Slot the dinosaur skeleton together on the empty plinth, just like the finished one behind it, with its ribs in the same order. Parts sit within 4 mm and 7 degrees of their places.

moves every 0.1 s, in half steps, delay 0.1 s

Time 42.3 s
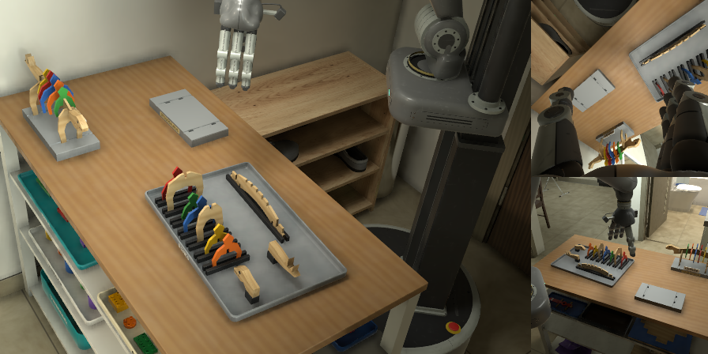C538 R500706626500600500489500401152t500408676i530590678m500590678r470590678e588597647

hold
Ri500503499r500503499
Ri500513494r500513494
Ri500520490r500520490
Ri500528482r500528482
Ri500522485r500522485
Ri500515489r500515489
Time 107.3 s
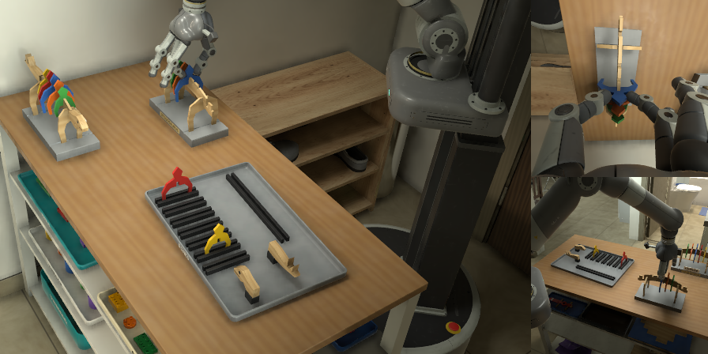C538 R468737666495600497418494442027t500473675i530597675m500523678r470597675e556620656

R499460498i500516489r500517489
R500436492i500514490r500511492
R501422481t500498500i500511492m500502500r500509493
R502430458
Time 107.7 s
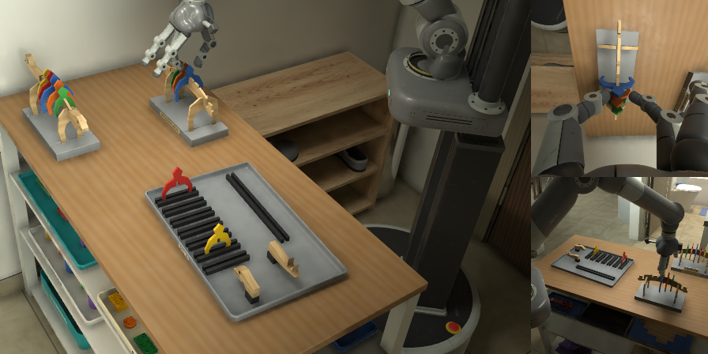C538 R467729665495600497418494442032t500471675i530619662m500526678r470620661e559616655

R501452433500502500500i500502498
R500484410r500501499
R500512398500502500500i500502498
R501528393500502500500i500503497
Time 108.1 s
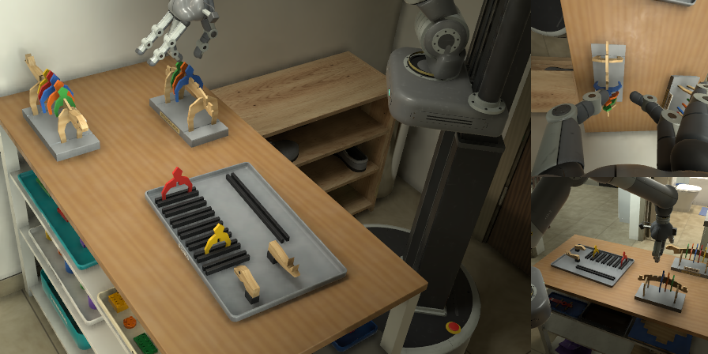C538 R468718652495600497418494443035t500470675i530622659m500528678r470624657e563612650

R500530391498502501500
R500528391498504501500
R500528391
R500530389500502500500
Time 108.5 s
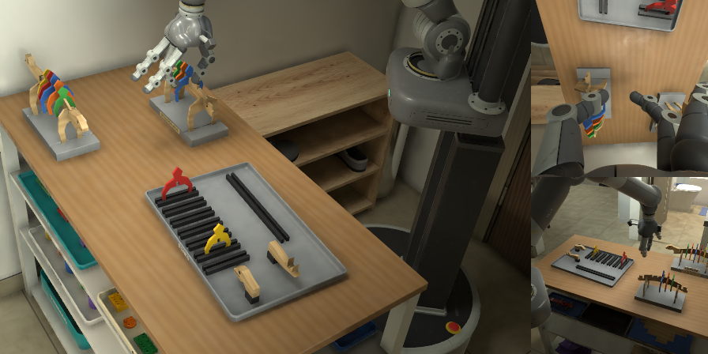C538 R468724628495600497417493445035t500469675i530622659m500528678r470625657e561615640

R500530389500502500500
R500530389498502501500
R500530391499504502500
R501530393
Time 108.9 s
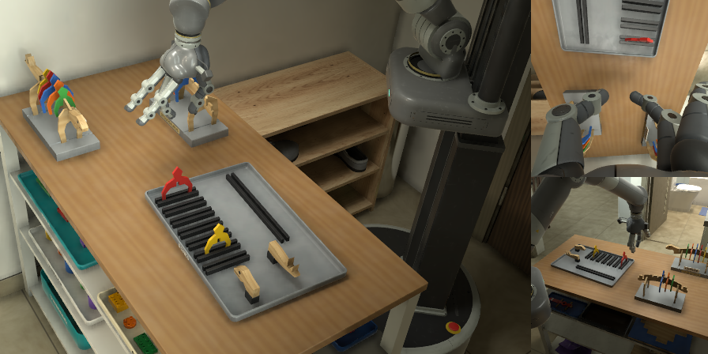C538 R468731603495600497416494447035t500469675i530622659m500528678r470625657e558620629

R500530398498502501500
R501536420498502501500
R501542448
R500534473
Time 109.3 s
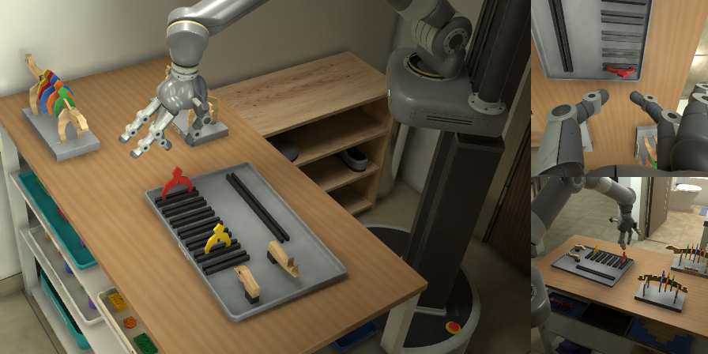C538 R468738582495600497414494449035t500469675i530622659m500528678r470625657e555628618

R501524489
R499514498
R500506500
hold
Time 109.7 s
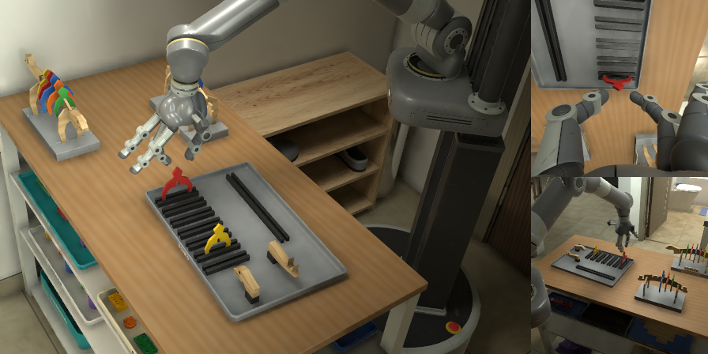C538 R468744578494600496414493449035t500469675i530622659m500528678r470625657e553632616

R501500502
hold
hold
R500512500
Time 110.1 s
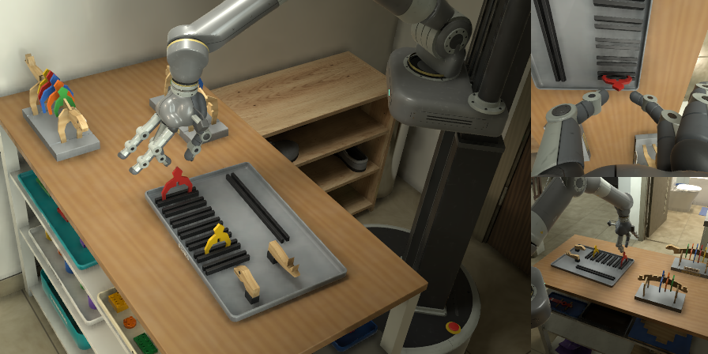C538 R468745578494600496414493449035t500469675i530622659m500528678r470625657e553632616

R500528500
R500538500
R500540500
R500534500
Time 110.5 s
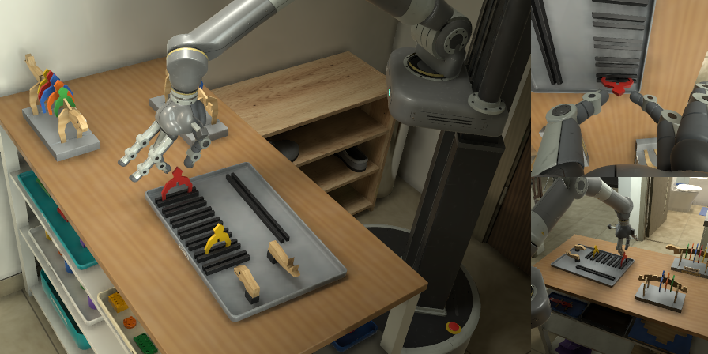C538 R468751578494600496414493449035t500469675i530622659m500528678r470625657e552634615

R500524500t500503500i500503498m500496500
R501514502m500495500e499506490
R501508502t500504500e502504491
Rt500503501m500495500e501502496
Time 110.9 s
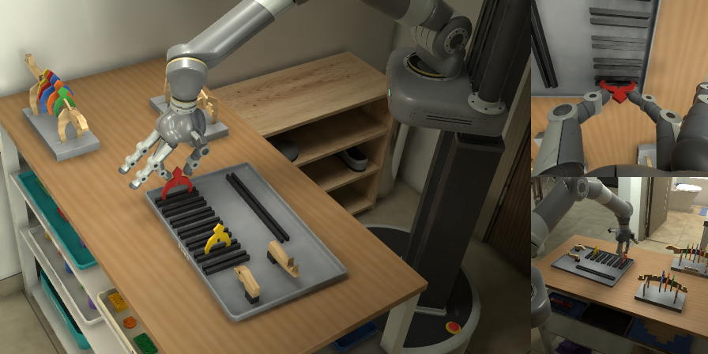C538 R468756578494600496414493449030t500472675i530624658m500525678r470625657e551637614

Rt500503501m500495500
Rt500504500
Rt500505500m500495500
Rt500505500m500495500
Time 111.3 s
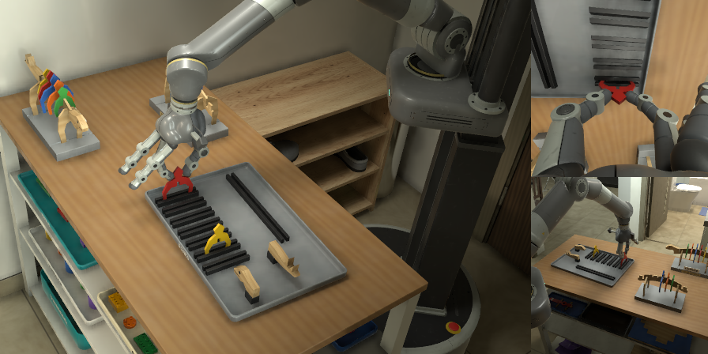C538 R468756578494600496414493449022t500475676i530625657m500520678r470625657e551637613

R500500500t500502499i500499501m500495498r500499500
Rt500507497i500494505m500487495r500496504
Rt500512495i500493506m500480491r500493506
Rt500514495i500492506m500480491r500492506
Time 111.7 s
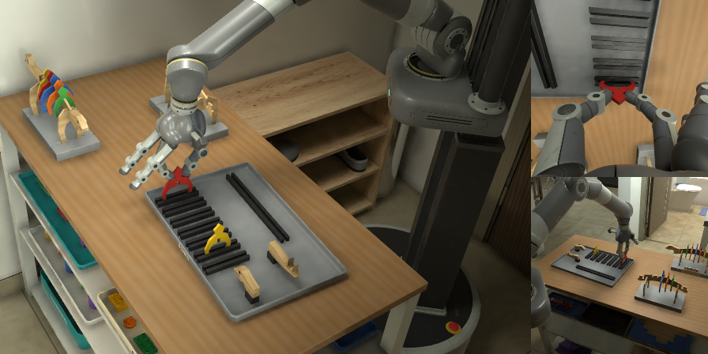C538 R468756578494600496414493449018t500477676i530622659m500518678r470623659e551637613

Rt500514495i500492506m500479491r500492506
R500496500i500492506m500480492r500492506
R500476500i500492505r500492505
R501452504i500492505r500492505
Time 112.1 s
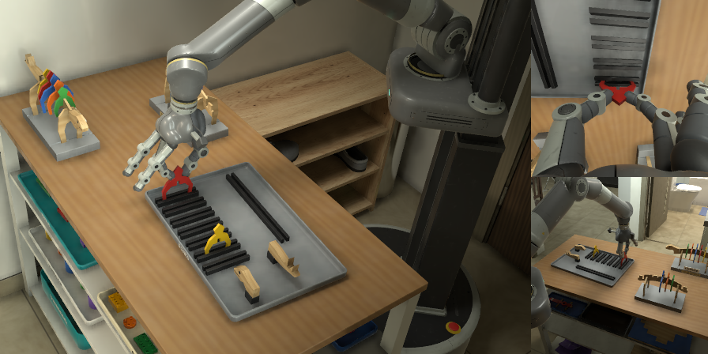C538 R468756578494600496414493449016t500478675i530612667m500517677r470613666e551637613

R503434522i500492505r500492505
R501428546i500492505r500492505
R502436577502498499500i500492505r500492505
R504450601i500492504r500493504
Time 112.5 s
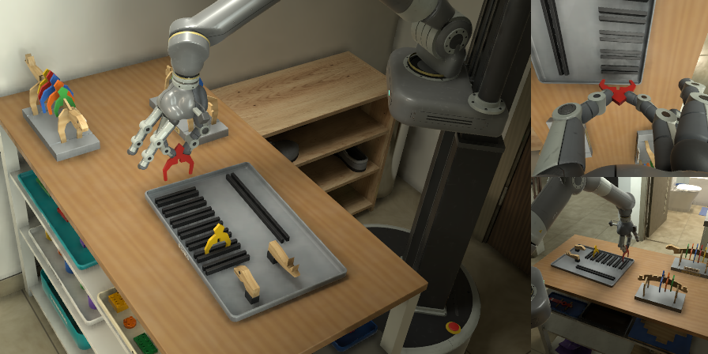C538 R468741585493600496415492448016t500478675i530603672m500517677r470603672e555629617

R505456613499498498500
R505458613499496498500
R504458616501496498500i500497501
R504458616501496498500
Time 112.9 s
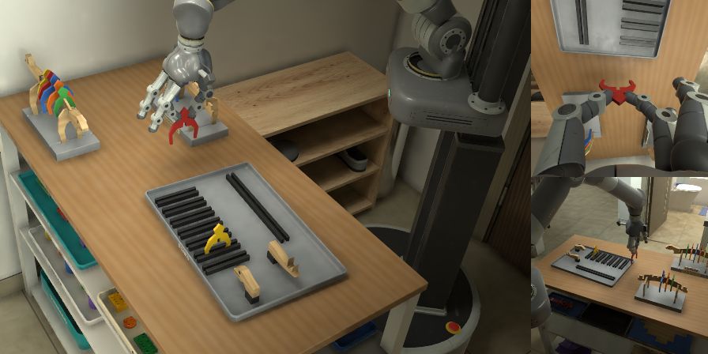C538 R469731609494600496416493446016t500478675i530596676m500517677r470598675e559619630

R503460614
R506460615499498498500
R506462615499496498500
R504468616
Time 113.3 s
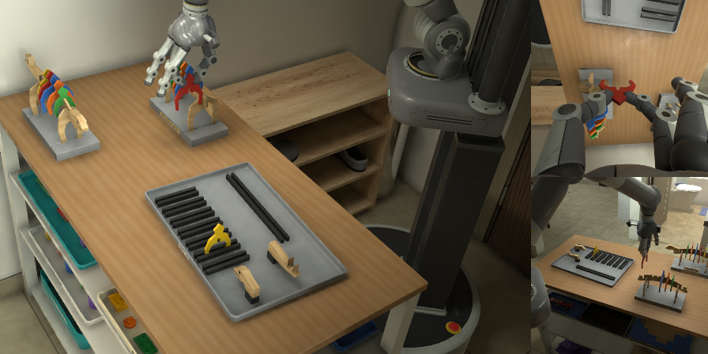C538 R470722635495600495417493444016t500478675i530594676m500517677r470598675e563613642

R503486608501498498500
R504504595501498498500
R502534568502498499500
R501554544
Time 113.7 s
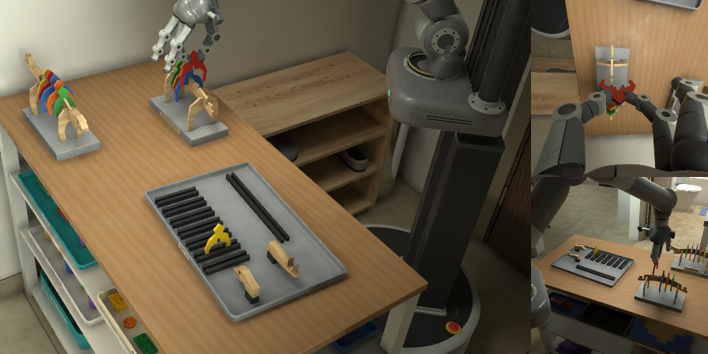C538 R471721657496600496418494442016t500478675i530594676m500517677r470598675e564612652

R501550518
R499532504
R500516500
R502510499500500500500
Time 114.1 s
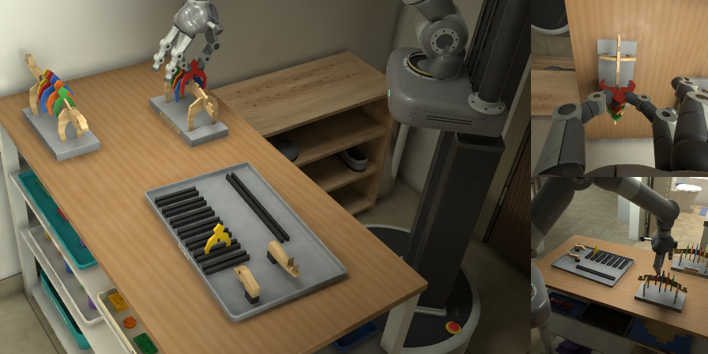C538 R471730661496600496419494442016t500478675i530594676m500517677r470598676e561615654

hold
hold
hold
hold
R500502500
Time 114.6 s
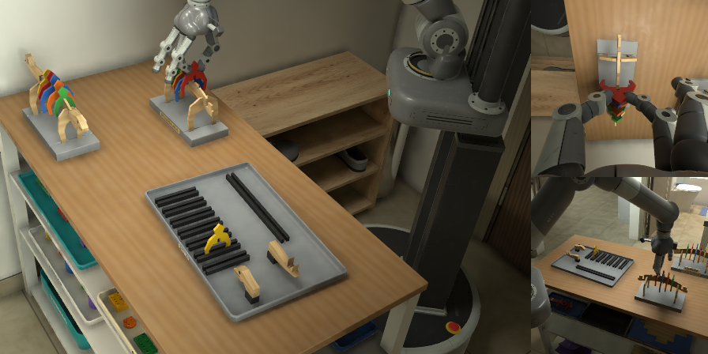C538 R471731661496600496419494442016t500478675i530594676m500517677r470598676e560615654

R499506498
R501508498501500502500
R502510499
R500510500
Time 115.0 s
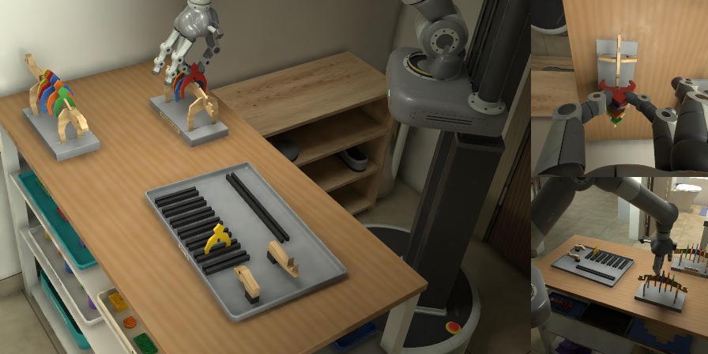C538 R471732661495600496419494442016t500478675i530594676m500517677r470598676e560615654

R498512501
R498514501
R500514500
R500512500
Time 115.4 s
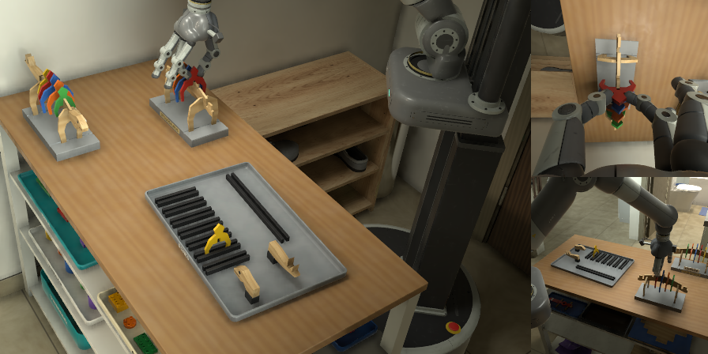C538 R471735661495600496419494442016t500478675i530594676m500517677r470598676e559616654

R500512500
R500512500
R502508499
hold
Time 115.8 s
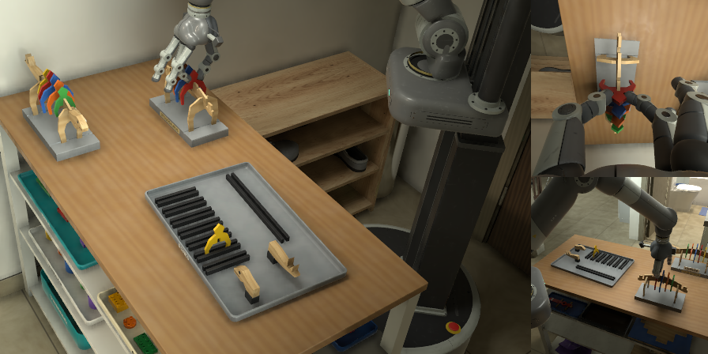C538 R471738661495600496419494442016t500478675i530594676m500517677r470598676e558617654

R500500500
hold
hold
hold
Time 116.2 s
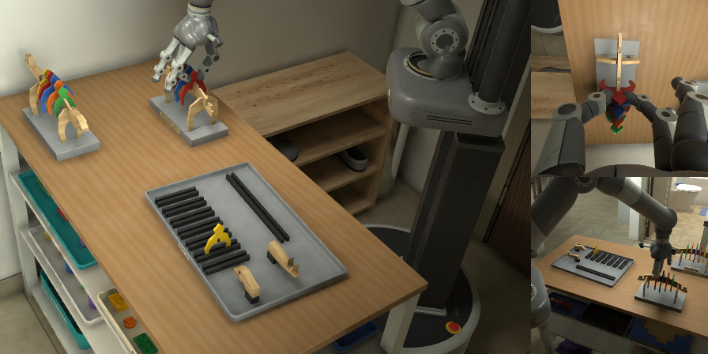C538 R471738661495600496419494442016t500478675i530594676m500517677r470598676e558617654

Rt500507498m500490497
R500498500t500499500m500499500
Rt500498500m500501500
Rt500497500m500502500
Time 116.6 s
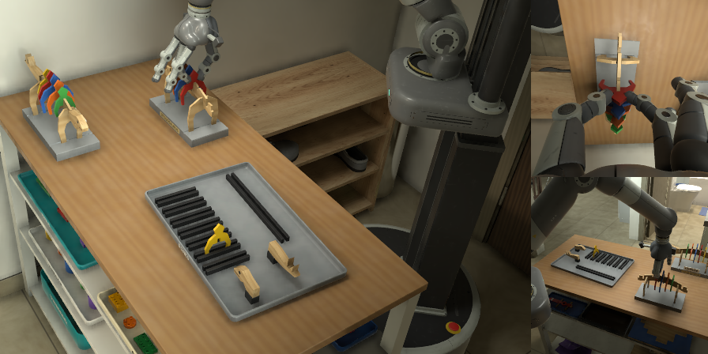C538 R471738661495600496419494442018t500477675i530594676m500518678r470598676e558617654

Rt500497500m500503500
Rt500495500i500509496m500507500r500508496
Ri500519490r500516491
R500496500t500498500i500520489m500505500r500516490
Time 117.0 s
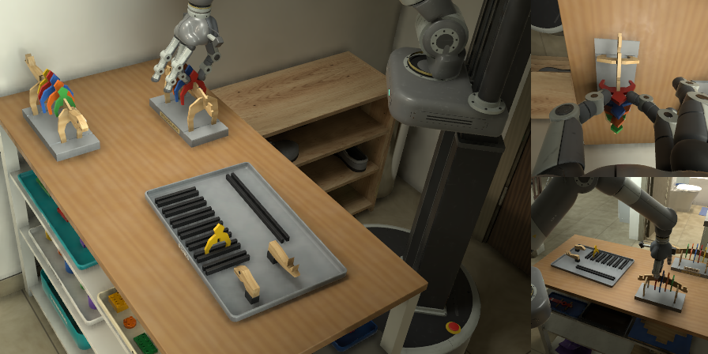C538 R471738661495600496419494442027t500473676i530599675m500523678r470601674e558617654

R500480500t500499500i500516489r500512492
R502458499i500512490r500506495
R503434491i500510492r500507495
R504420478t500499500m500502500
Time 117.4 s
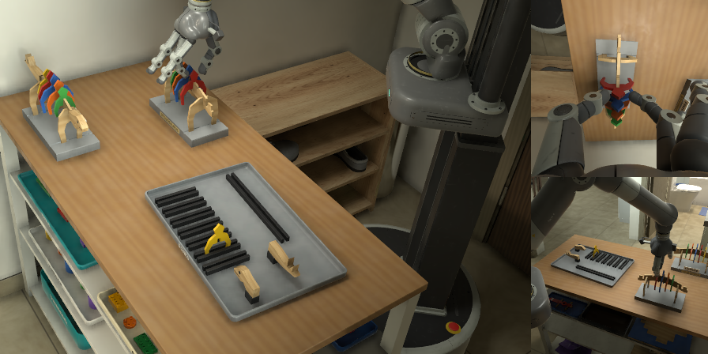C538 R471732661495600496419494442032t500471676i530619662m500526678r470614666e560615654

R509432453r500505496
R514458429501502498500t500499500i500501499r500507494
R516488407r500506494
R518510394500502500500
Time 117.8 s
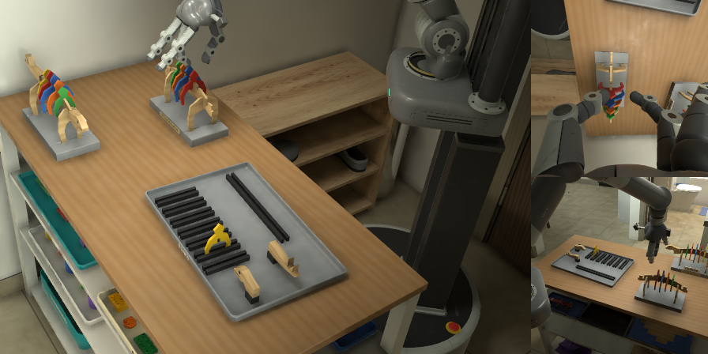C538 R474719648495600497418494443035t500470676i530624658m500528678r470621660e566610650

R521520389
R520520387500502500500
R520520387
R520522387498502501500
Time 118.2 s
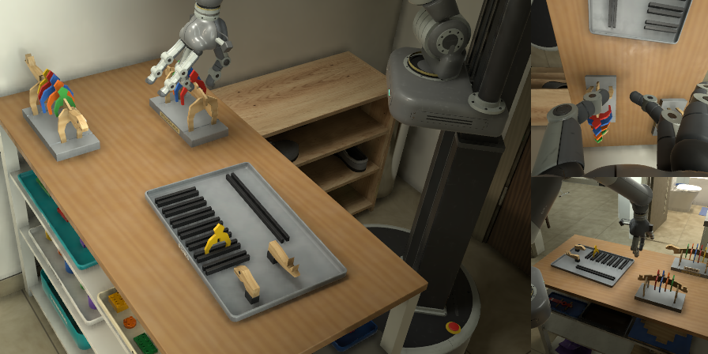C538 R478723624495600497417494444035t500470676i530623659m500528678r470624657e568609641

R523520389498502501500e501508449
R521520389
R520520387500502500500
R520522387
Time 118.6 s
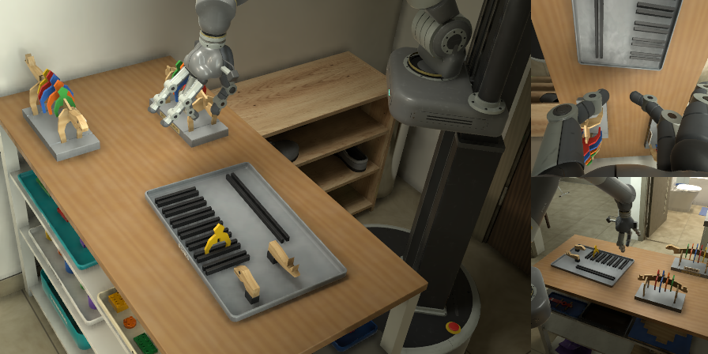C538 R482728599495600497417494445035t500470676i530623659m500528678r470624657e568611630

R521520389498502501500
R522520387
R521520389499502502500
R521520389
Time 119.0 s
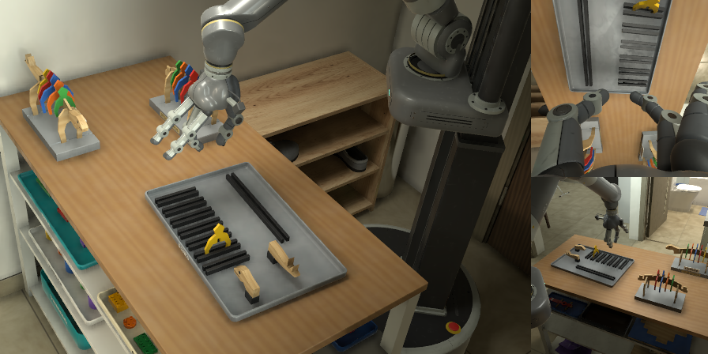C538 R487732574495600497416494447035t500470676i530623659m500528678r470624657e567615618

R521520389498502501500
R521520389
R519520390498502501500
R519522396
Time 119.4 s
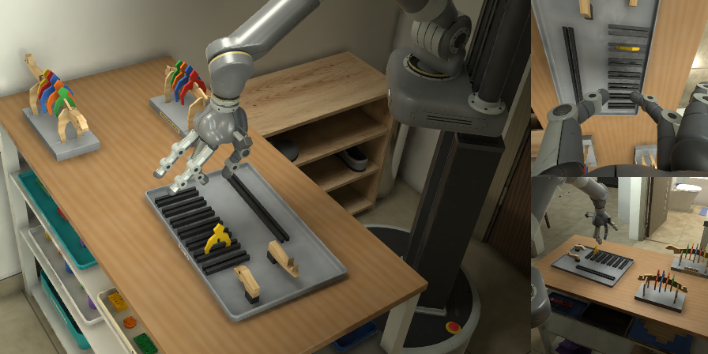C538 R492737549495600496415494448035t500470676i530623659m500528678r470624657e567623606

R515532420
R510540445
R506536471
R501524489
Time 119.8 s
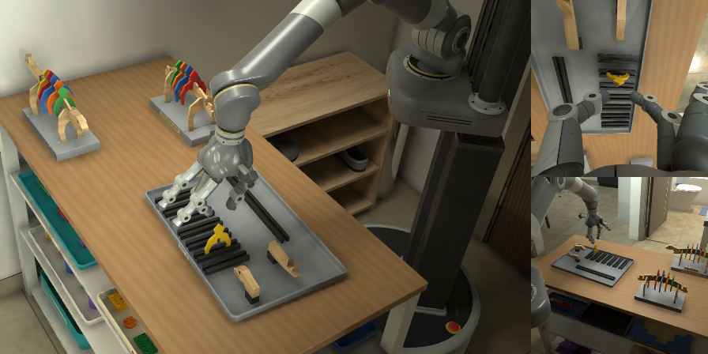C538 R495744533495600497415494448035t500470676i530623659m500528678r470624657e566633595

R499514498
R500508500
hold
hold
